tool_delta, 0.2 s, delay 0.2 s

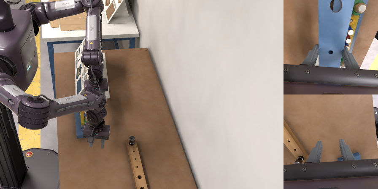R -95 1250 927, 0 100 0, -100 0 8, 40. L -125 1232 1200, -2 99 11, -98 0 -21, 54. Base. Camera 1401, 6 70 71, 100 -8 0

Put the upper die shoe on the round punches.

R500501500500500500500 L500524500500500500490 B500500500
